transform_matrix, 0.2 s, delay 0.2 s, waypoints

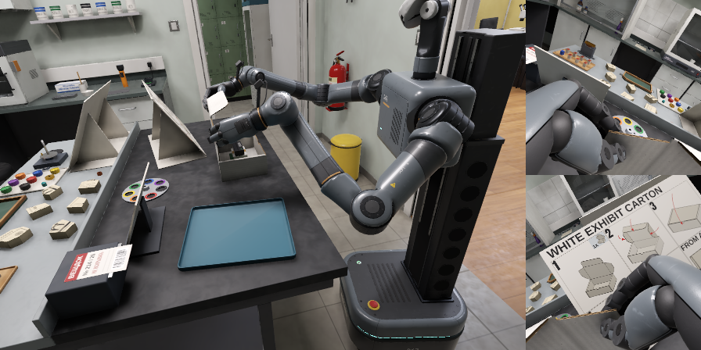R 759 -213 191, 28 84 -47, 95 -32 -1, 0, tips 17 38 122, 24 53 124, 6 57 124, -14 58 121. L 683 108 188, 64 -60 -48, -68 -73 0, 0, tips 16 -38 123, 24 -53 124, 6 -57 124, -13 -40 64. Base. Camera 498 936 500, 6 -87 -48, -100 -2 -8
right matrix: 0.157 0.946 0.283 0.759 0.442 -0.324 0.837 -0.213 0.883 -0.007 -0.469 0.191; gripper: 0.000; thumb: 0.017 0.038 0.122; index: 0.024 0.053 0.124; middle: 0.006 0.057 0.124; ring: -0.014 0.058 0.121
left matrix: 0.353 -0.679 0.643 0.683 -0.324 -0.734 -0.597 0.108 0.878 0.003 -0.480 0.188; gripper: 0.000; thumb: 0.016 -0.038 0.123; index: 0.024 -0.053 0.124; middle: 0.006 -0.057 0.124; ring: -0.013 -0.040 0.064
base: 0.000 0.000 0.000

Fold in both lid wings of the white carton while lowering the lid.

right matrix: 0.150 0.945 0.289 0.759 0.444 -0.326 0.835 -0.214 0.884 0.003 -0.468 0.192; gripper: 0.001; thumb: 0.019 0.056 0.116; index: 0.023 0.043 0.120; middle: 0.006 0.050 0.122; ring: -0.014 0.056 0.120
left matrix: 0.351 -0.681 0.643 0.683 -0.331 -0.733 -0.595 0.109 0.876 -0.004 -0.482 0.189; thumb: 0.019 -0.057 0.116; index: 0.023 -0.046 0.121; middle: 0.006 -0.047 0.119; ring: -0.013 -0.040 0.059
